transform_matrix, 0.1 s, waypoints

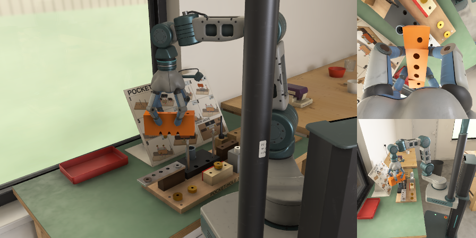R 435 183 206, 0 0 -100, -36 93 0, 62, tips 0 -41 156, 40 0 157, 0 40 157, -41 0 157. Base. Camera -545 454 609, 89 -27 -37, -31 -95 -4
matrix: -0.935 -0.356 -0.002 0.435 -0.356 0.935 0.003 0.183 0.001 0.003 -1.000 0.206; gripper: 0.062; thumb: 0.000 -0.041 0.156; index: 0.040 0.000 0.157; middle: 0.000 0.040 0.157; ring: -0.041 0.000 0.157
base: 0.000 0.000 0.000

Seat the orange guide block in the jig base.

matrix: -0.700 -0.714 -0.005 0.429 -0.714 0.700 -0.006 0.127 0.008 -0.001 -1.000 0.208; gripper: 0.048; thumb: 0.000 -0.028 0.153; index: 0.017 0.000 0.149; middle: 0.000 0.019 0.149; ring: -0.018 0.000 0.149
base: 0.000 0.000 0.001
